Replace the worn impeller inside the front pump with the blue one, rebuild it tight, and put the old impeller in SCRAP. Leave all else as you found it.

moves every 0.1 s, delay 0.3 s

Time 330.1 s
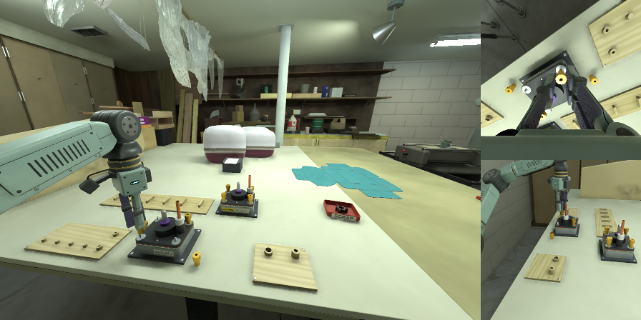C516 R429571337500600500423500564018e417540252

R499504499
R500504499
R500504500
R500505500
R500504500
hold
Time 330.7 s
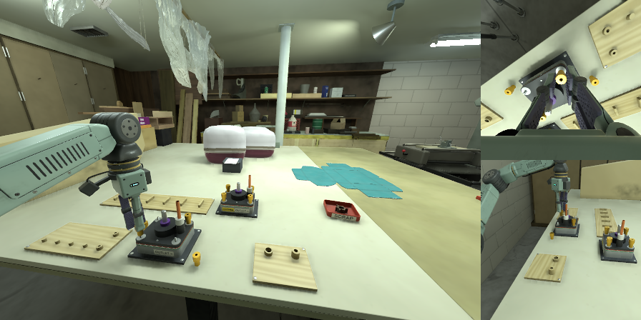C516 R429572336500600500423500564018e417541252

hold
R501501501500522500500
R501501501500544500500
R501501501500551500500e489520511
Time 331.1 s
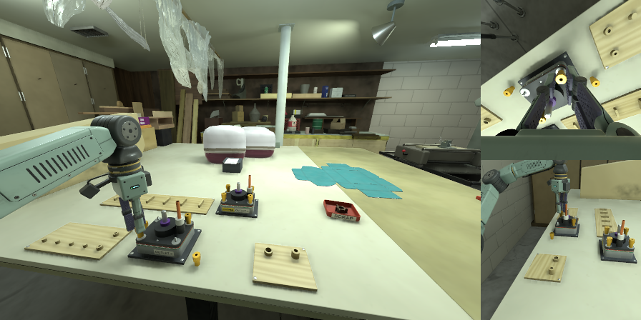C516 R429573336500600500423500564018e417541252

R501501501500552500500
R501501501500554500500
R501501501500554499500
R501501500500554499500e495513507
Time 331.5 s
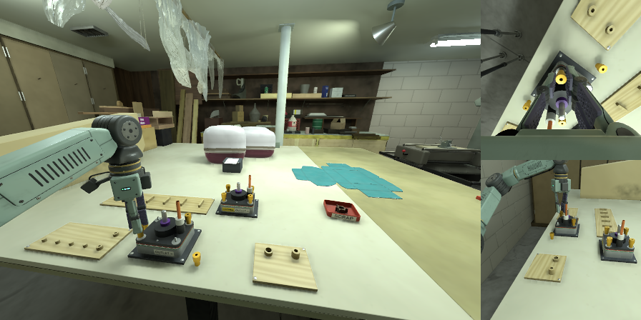C516 R429573336500600500464500593018e414547254

R501501500500553499500e498506503
R501501500500552500500e500502501
R501501500500553500500e500501500
R501501500500553500500e499502500
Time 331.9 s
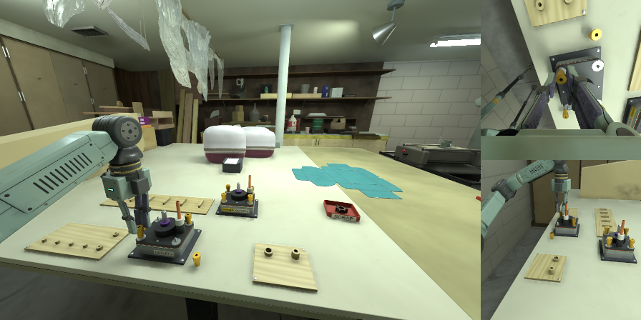C516 R428573337500600500543500590018e411553258

R501501500499552500500e500500500
R501501500499552500500e500500500
R501501500500553500500e500500500
R500501500500553500500e500500500
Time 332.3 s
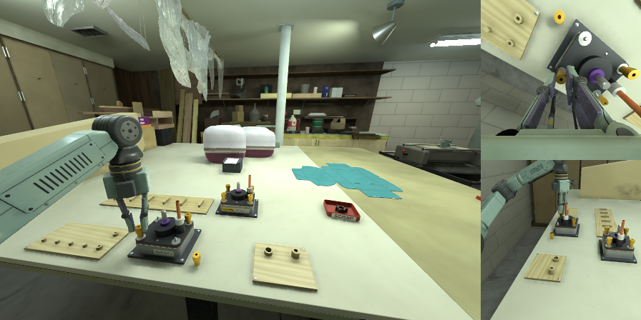C516 R429573337499600501595500533018e411554258

R500501500499552500500e500500500
R500501500499551500500e500500500
R500501500500552500500e499502500
R500501500500552500500e500500500
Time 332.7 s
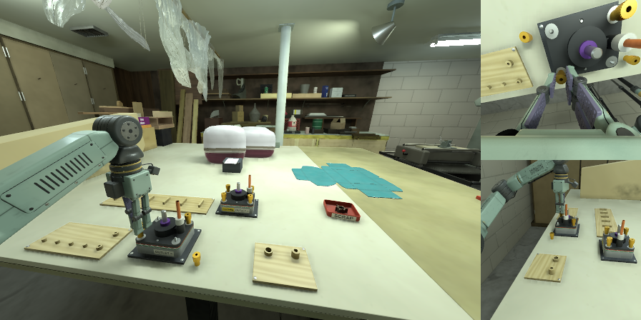C516 R429573337500600500589500455018e411554258

R500501500500553500500e500500500
R499501500500552500500e500500500
R499501500500552500500e500500501
R499501501500553500500e500500501
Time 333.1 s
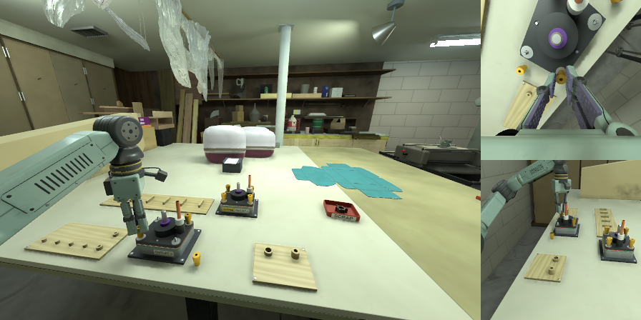C516 R429573337500600500530500405018e411554259

R500501501500551500500e500499501
R500501501500551500500e500499500
R500501501500553500500e500500501
R500501501500552500500e500501501
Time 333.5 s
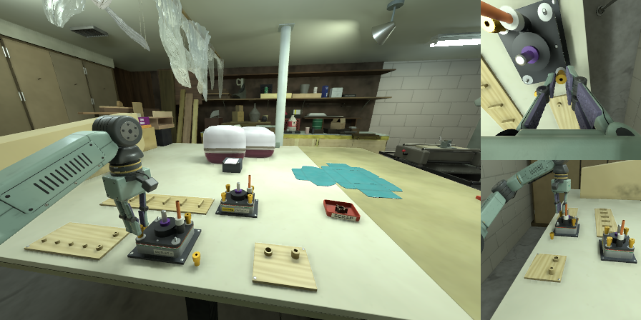C516 R429573337500600500453500412018e411554259

R500501501500549500500e500500500
R500501501500531500500
hold
R500501502500502500500
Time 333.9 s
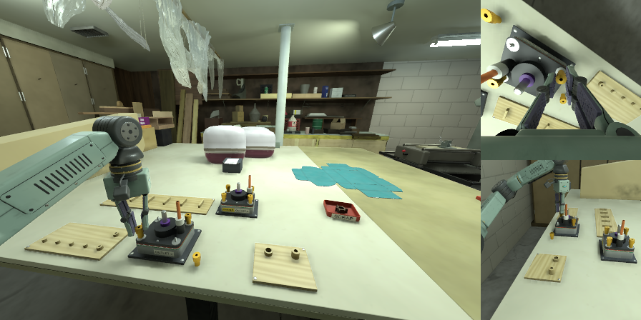C516 R429574336500600500404500470018e411554259

hold
hold
R500500500500500500500
hold
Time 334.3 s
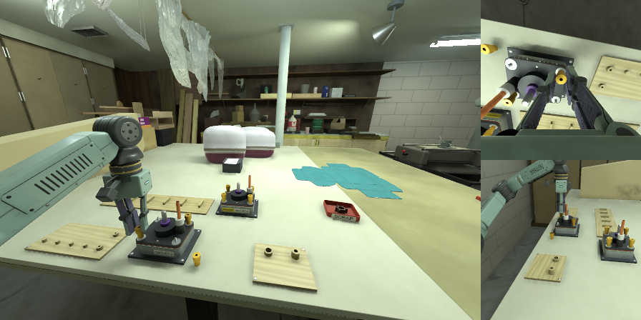C516 R429574336500600499400500498018e411554259

hold
hold
R500500501500498500510
R500501502501493500505
R500501501501475500500
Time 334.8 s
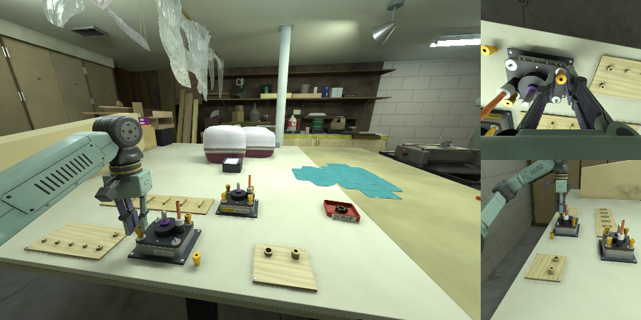C516 R429574336500600499400500499018e411554259

R500500500500456500500
R500499500500447500500e508480490
R500500500500447500500
R500500500500446500500
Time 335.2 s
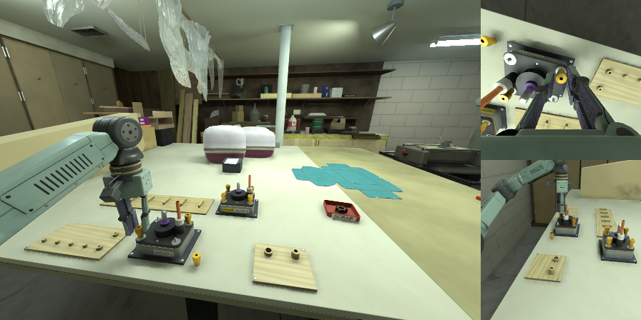C516 R429574337500600500402500482023e411553258

R500500500500445500500e505491495
R499499500500446500500e502496498
R500500500500447500500e500499499
R500500500500445500500e499501500
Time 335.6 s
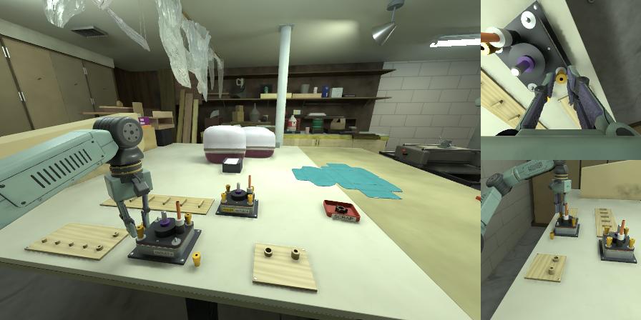C516 R429574337500600500445500416023e415545254

R500500500500446500500e500500499
R500500500500445500500e500501500
R500500500500445500500e500500500
R500500500500446500500e500500500
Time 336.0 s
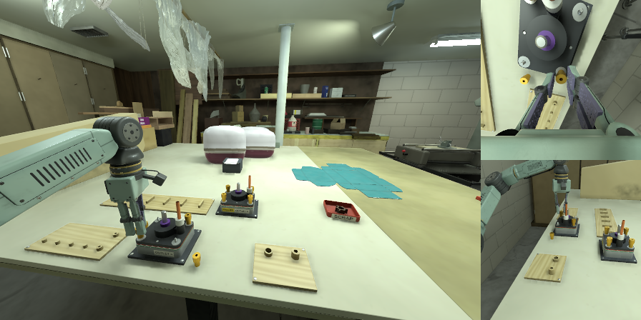C516 R429574337500600500524500403023e415544253

R500500500500447500500e499501500
R500500500500446500500e501499499
R500500500500446500500e500501501
R500499500500447500500e500500500
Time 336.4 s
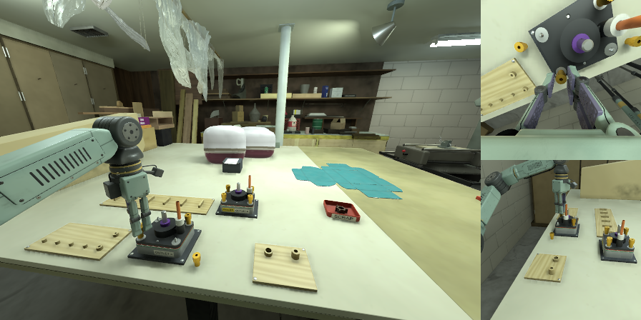C516 R429574337500600500588500452023e415544253

R500500500500446500500e500500500
R500500499500446500500e499501501
R500500500500446500500e500499500
R500500500500446500500e500500501
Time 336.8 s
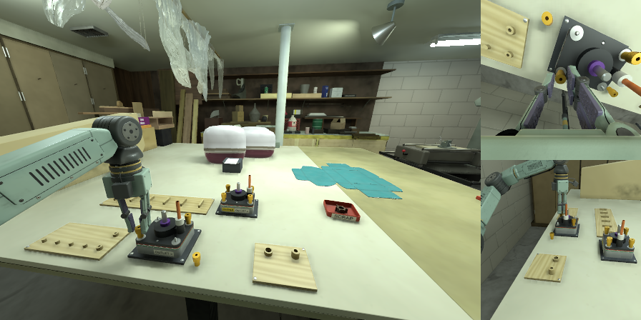C516 R429574337500600500595500531023e415544253

R500500500500446500500e501499500
R500500500500445500500e500500501
R500500500500447500500e499501501
R501500500500447500500e501499500
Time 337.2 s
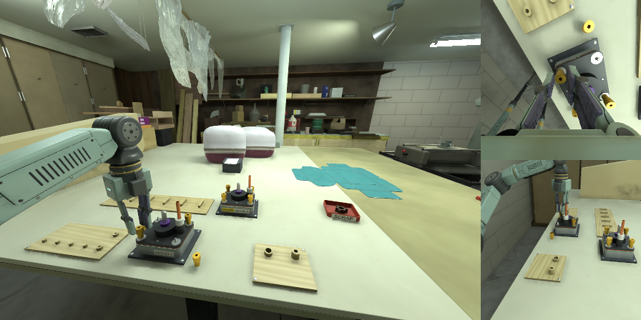C516 R429574337500600500543500591023e415544253

R500500500500446500500e502498500
R500500500500446500500e502496499
R500500500500449500491
R500500500500466500500
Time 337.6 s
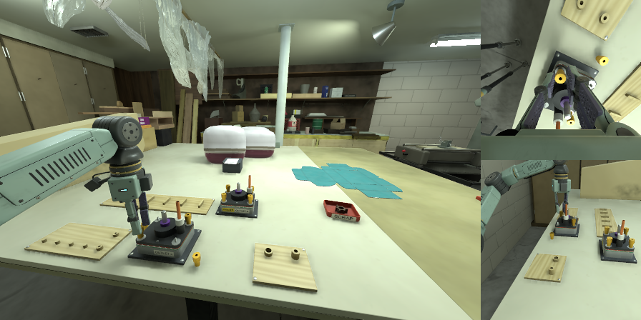C516 R429574337500600500462500593023e415544253

R500500500500489500500
R500500500500519500500
R500500500500543500500
R500500500500553500494e488522510
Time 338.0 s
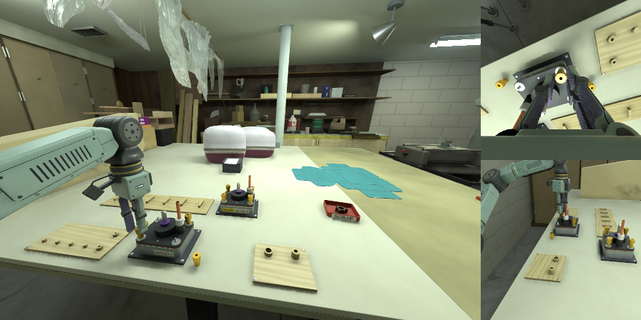C516 R429574337500600500412500547019e417540252

R499500500500555500500
R499500500500554499500
R499500500500554500500
R499500501500555500500
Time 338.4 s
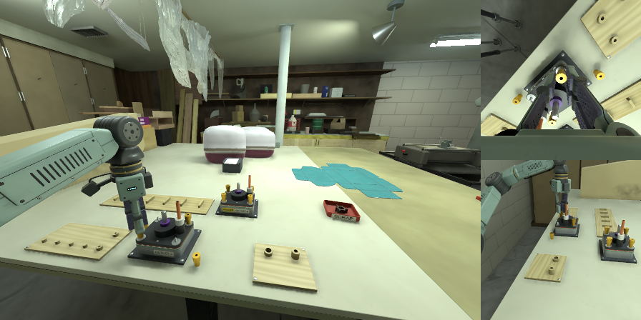C516 R429574337499600500447500585018e414546254

R499500501500554500500e498507504
R499500501500554500500e500500500
R499500501500554500500e500499500
R500500501500555500500e500500500
